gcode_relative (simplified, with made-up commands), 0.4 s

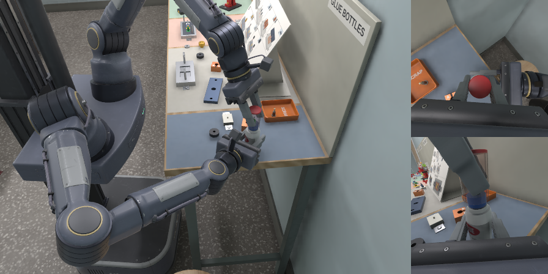R 553 -100 42, 49 85 -17, 87 -50 0, 41. L 550 -113 122, 37 -24 -90, -54 -84 0, 35. Base. Camera 486 -771 681, -8 72 -69, 100 8 -3

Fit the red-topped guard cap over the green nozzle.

T1 G91 G1 X0.0 Y0.0 Z0.0 A0.0 B0.0 C0.0 S32.4
T2 G91 G1 X0.0 Y0.3 Z-8.9 A0.0 B0.0 C0.0 S27.3
